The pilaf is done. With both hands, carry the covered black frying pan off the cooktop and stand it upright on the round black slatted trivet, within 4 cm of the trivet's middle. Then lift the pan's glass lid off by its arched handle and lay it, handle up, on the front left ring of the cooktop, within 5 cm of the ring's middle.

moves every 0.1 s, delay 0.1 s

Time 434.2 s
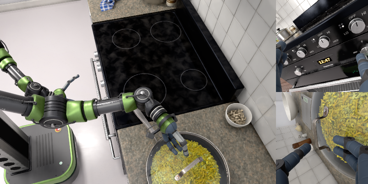C557 R541708319549557434466582546039t500471645i512528647m488528647e421693352 L425759422588508546532561428126t500575645i512427647m488426646e308720465

R517508474t500501500i500499500m500499500
R518506474
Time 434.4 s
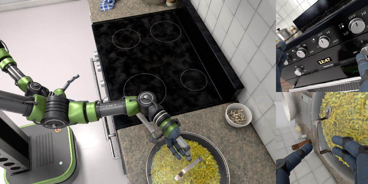C557 R544710315549558434465582546033t500475645i512525646m488525646e423691351 L425759422588508546532561428126t500575645i512427647m488426646e308720465

R516503476
R514501480
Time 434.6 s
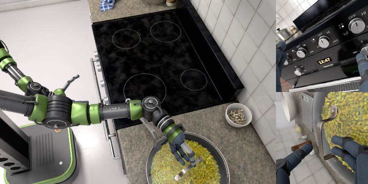C557 R547711310548558434465582546035t500474645i512525647m488525646e427687349 L425759422588508546532561428126t500575645i512427647m488426646e308720465

R510500485
R507499489
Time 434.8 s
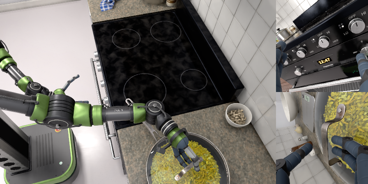C557 R550712307549558434465582546035t500473645i512526647m488526647e430683347 L425759422588508546532561428126t500575645i512427647m488426646e308720465

hold
hold
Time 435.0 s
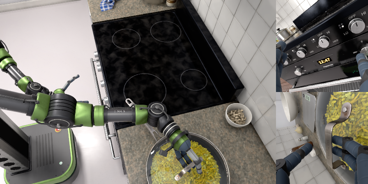C557 R551712305548558434465582546035t500473645i512526647m488526647e432680346 L425759422588508546532561428126t500575645i512427647m488426646e308720465

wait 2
Rt500505500i500495500m500495500
hold
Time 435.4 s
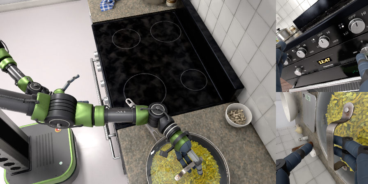C557 R551712305549558434465582546035t500473645i512526647m488526647e433679346 L425759422588508546532561428126t500575645i512427647m488426646e308720465

Rt500505500i500495500m500495500
Rt500505500i500495500m500495500
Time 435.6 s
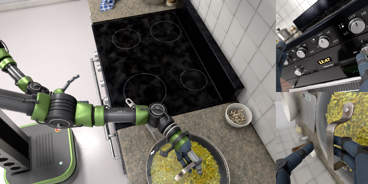C557 R551712305549558434465582546029t500477645i512523647m488523647e433679346 L425759422588508546532561428126t500575645i512427647m488426646e308720465

Rt500505500i500495500m500495500
Rt500505500i500495500m500495500
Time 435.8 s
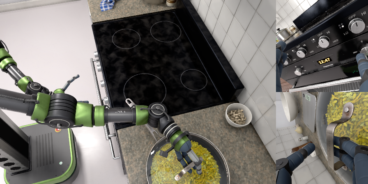C557 R551712305549558434465582546024t500479645i512520647m488520647e433679346 L425759422588508546532561428126t500575645i512427647m488426646e308720465

Rt500505500i500495500m500495500
Rt500505500i500495500m500495500
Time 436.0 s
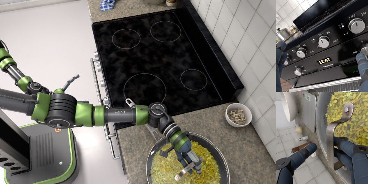C557 R551712305549558434465582546018t500482645i512517647m488517647e433679346 L425759422588508546532561428126t500575645i512427647m488426646e308720465

Rt500505500i500495500m500495500
Rt500505500i500495500m500495500
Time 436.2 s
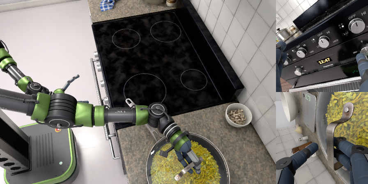C557 R551712305549558434465582546012t500485645i512514647m488514647e433679346 L425759422588508546532561428126t500575645i512427647m488426646e308720465

Rt500505500i500495500m500495500
Rt500505500i500495500m500495500
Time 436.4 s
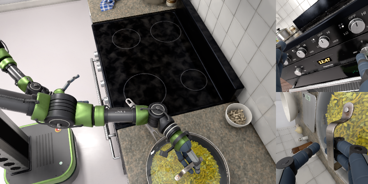C557 R551712305549558434465582546006t500488645i512511647m488511647e433679346 L425759422588508546532561428126t500575645i512427647m488426646e308720465

Rt500505500i500495500m500495500
Rt500502499i500498499m500498499
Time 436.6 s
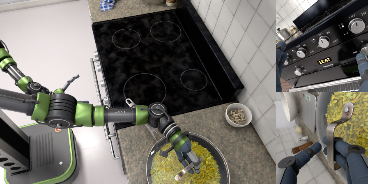C557 R551712305549558434465582546000t500491645i512509647m488509647e433679346 L425759422588508546532561428126t500575645i512427647m488426646e308720465

R498496500t500508495i500493496m500493496
R499492500t500516490i500487493m500487493
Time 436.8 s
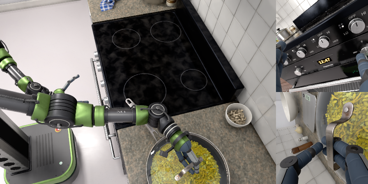C557 R551712305549558435465582546000t500494645i512507647m488507647e432679346 L425759422588508546532561428126t500575645i512427647m488426646e308720465

R499486500t500520486i500482490m500482490
R498478501t500515491i500485492m500485492
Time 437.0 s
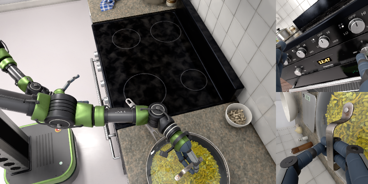C557 R551712304548558435465581546000t500498642i512506646m488506645e432680346 L425759422588508546532561428126t500575645i512427647m488426646e308720465

R498470501t500505497i500489495m500489495
R497464502t500511494i500484493m500484493
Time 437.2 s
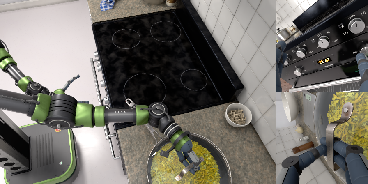C557 R552710304549558434465582546000t500503639i512505645m488505645e432680346 L425759422588508546532561428126t500575645i512427647m488426646e308720465

R497459502t500512493i500483492m500483492
R497460502
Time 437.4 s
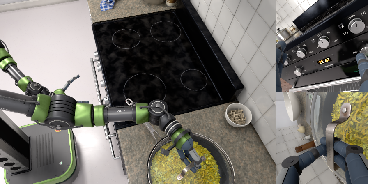C557 R552704304549558434465582546000t500502640i512505645m488505645e431681346 L425759422588508546532561428126t500575645i512427647m488426646e308720465

R497468502t500513492
R497480502
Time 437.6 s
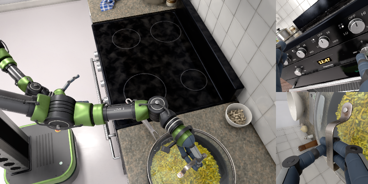C557 R552698304549558435465582546000t500503640i512504645m488504645e431681346 L425759422588508546532561428126t500575645i512427647m488426646e308720465

hold
hold
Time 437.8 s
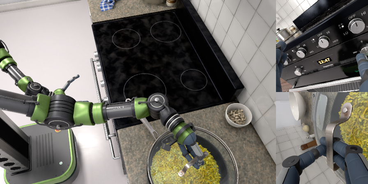C557 R552694305549558435465582546000t500503640i512504645m488504645e431681346 L425759422588508546532561428126t500575645i512427647m488426646e308720465

hold
R498496501
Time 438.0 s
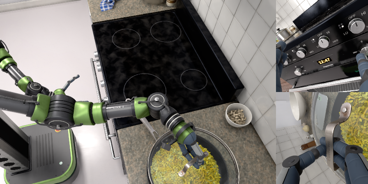C557 R552694305549558434465582546000t500503640i512504645m488504645e431681346 L425759422588508546532561428126t500575645i512427647m488426646e308720465

hold
R496496506500499500500i500483491
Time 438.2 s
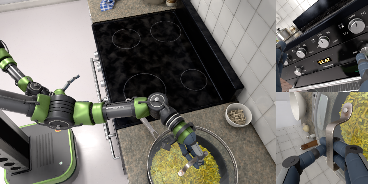C557 R552694305549558434465582546000t500503640i512504645m488504645e431681346 L425759422588508546532561428126t500575645i512427647m488426646e308720465

R493496514500497500500
R490497526500495500500
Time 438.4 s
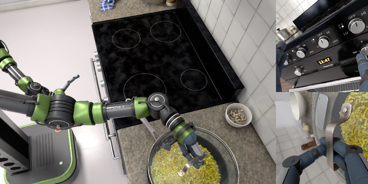C557 R552694305549558434465582546000t500503640i512504645m488504645e431681346 L425759422588508546532561428126t500575645i512427647m488426646e308720465

R487496537500493500500
R484496547500491500500
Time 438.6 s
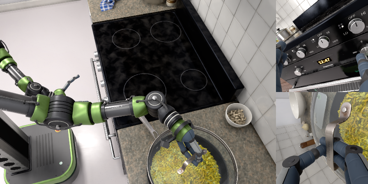C557 R550694308551558436464582545000t500503640i512504645m488504645e429684347 L425759422588508546532561428126t500575645i512427647m488426646e308720465

R481496556500489500500
R479496561500487500500
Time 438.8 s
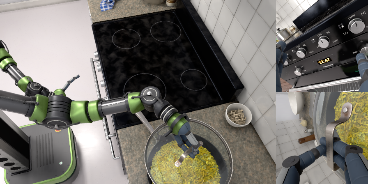C557 R548694316554557438462582543000t500503640i512504645m488504645e426688350 L425759422588508546532561428126t500575645i512427647m488426646e308720465

R478496563501487500500
R478496563501487500500
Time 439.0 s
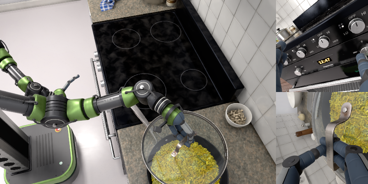C557 R545694326558557442459582540000t500503640i512504645m488504645e421693353 L425759422588508546532561428126t500575645i512427647m488426646e308720465

R479497563500487500500
R479497563500486500500
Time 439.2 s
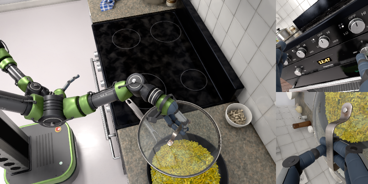C557 R542694337563558447456582537000t500503640i512504645m488504645e417697356 L425759422588508546532561428126t500575645i512427647m488426646e308720465

R479497563500486500500
R479497563500486500500
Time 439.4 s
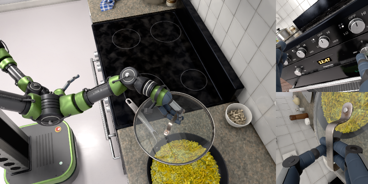C557 R539694348567557453453582533000t500503640i512504645m488504645e412700359 L425759422588508546532561428126t500575645i512427647m488426646e308720465

R479497563501486500500
R479497563501486500500
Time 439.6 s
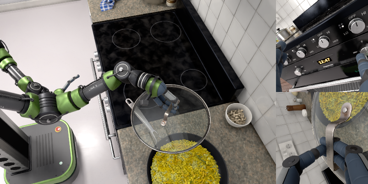C557 R535694359571557458450582529000t500503640i512504645m488504645e409702361 L425759422588508546532561428126t500575645i512427647m488426646e308720465

R479497562501486501500
R479497562500486500500
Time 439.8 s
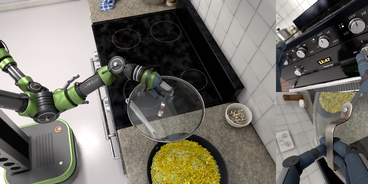C557 R532694370574557465448582525000t500503640i512504645m488504645e405704364 L425759422588508546532561428126t500575645i512427647m488426646e308720465

R479497562500486500500
R478498562500486500500
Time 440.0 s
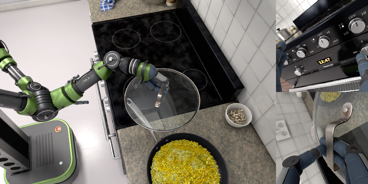C557 R529694381576558471446582520000t500503640i512504645m488504645e403705366 L425759422588508546532561428126t500575645i512427647m488426646e308720465

R478498562501486501500m500483491
R478499562500486501500
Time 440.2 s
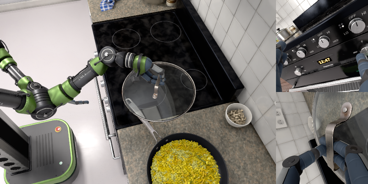C557 R526694393579557477445582515000t500503640i512504645m488504645e400706369 L425759422588508546532561428126t500575645i512427647m488426646e308720465

R478499561500486500500
R478500561500486500500
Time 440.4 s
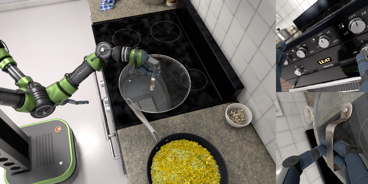C557 R522694404580558484443582511000t500503640i512504645m488504645e398706371 L425759422588508546532561428126t500575645i512427647m488426646e308720465

R478501561501486500500
R478500561501487500500
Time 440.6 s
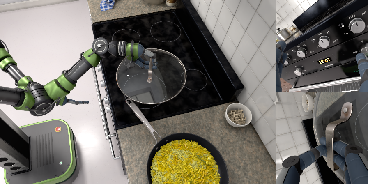C557 R518695415581557491443582506000t500503640i512504645m488504645e396706373 L425759422588508546532561428126t500575645i512427647m488426646e308720465

R478500561501487501500
R478500561500487501500
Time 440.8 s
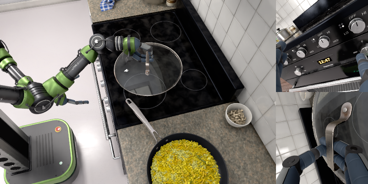C557 R515695426582557498443582502000t500503640i512504645m488504645e395706376 L425759422588508546532561428126t500575645i512427647m488426646e308720465

R478501561500487501500
R478501561500487500500
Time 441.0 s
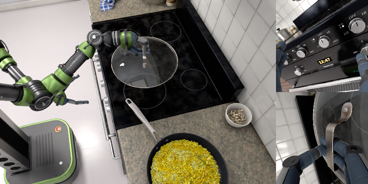C557 R512696437582558504443582497000t500503640i512504645m488504645e394705379 L425759422588508546532561428126t500575645i512427647m488426646e308720465

R479501561500486500500
R479501560501486500500
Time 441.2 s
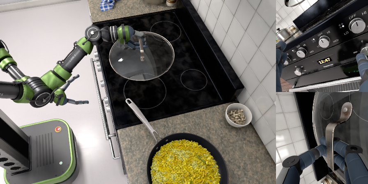C557 R508696448581558510443582493000t500503640i512504645m488504645e393704382 L425759422588508546532561428126t500575645i512427647m488426646e308720465

R479501560501487500500
R478502560500487501500
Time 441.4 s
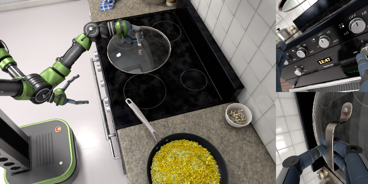C557 R505697459580557517444582488000t500503640i512504645m488504645e393702386 L425759422588508546532561428126t500575645i512427647m488426646e308720465

R478502560500487501500
R478503560500487501500
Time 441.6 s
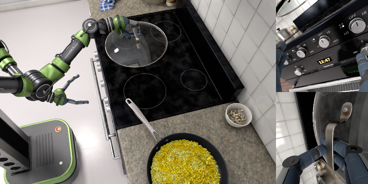C557 R501698469579557523445582484000t500503640i512504645m488504645e393700390 L425759422588508546532561428126t500575645i512427647m488426646e308720465

R478504560501487500500
R479505560501487500500
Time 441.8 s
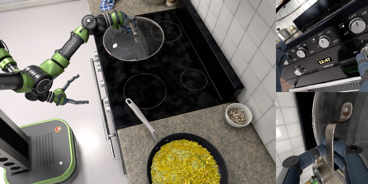C557 R498699480576558529446582479000t500503640i512504645m488504645e393697394 L425759422588508546532561428126t500575645i512427647m488426646e308720465

R479506560500487500500
R480507556500487501500
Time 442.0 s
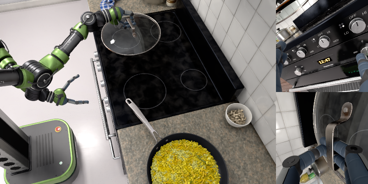C557 R494700491574557535448582476000t500503640i512504645m488504645e393694398 L425759422588508546532561428126t500575645i512427647m488426646e308720465

R482508548500489501500
R486509536500491501500
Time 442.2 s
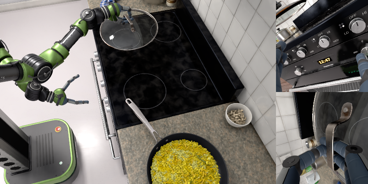C557 R491702502572557540450582472000t500503640i512504645m488504645e393689403 L425759422588508546532561428126t500575645i512427647m488426646e308720465

R490509523
R494507512500497500500
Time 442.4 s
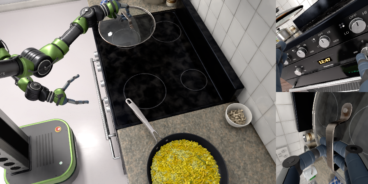C557 R488704510569558544452582469000t500503640i512504645m488504645e394684407 L425759422588508546532561428126t500575645i512427647m488426646e308720465

hold
hold
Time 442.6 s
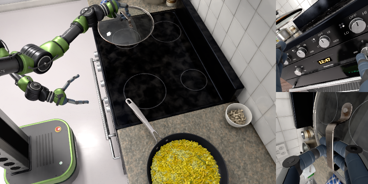C557 R487706513568558545452582468000t500503639i512504645m488504645e394682408 L425759422588508546532561428126t500575645i512427647m488426646e308720465

hold
hold
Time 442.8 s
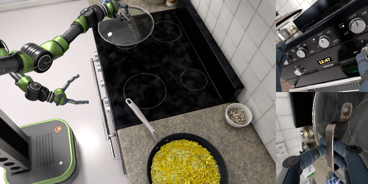C557 R487707513568557546453582468000t500503639i512504645m488504645e394681409 L425759422588508546532561428126t500575645i512427647m488426646e308720465

hold
hold
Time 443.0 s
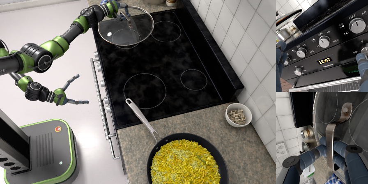C557 R487707513568557546453582468000t500503639i512504645m488504645e394681409 L425759422588508546532561428126t500575645i512427647m488426646e308720465

hold
R499496497
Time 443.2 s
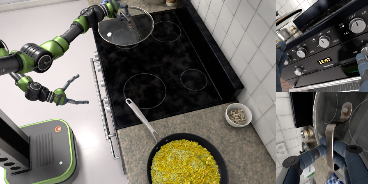C557 R487707513568557546453582468000t500503639i512504645m488504645e394681409 L425759422588508546532561428126t500575645i512427647m488426646e308720465

hold
hold
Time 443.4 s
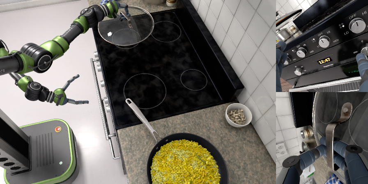C557 R487707513568557546453582468000t500503639i512504645m488504645e394681409 L425759422588508546532561428126t500575645i512427647m488426646e308720465

hold
R498497498
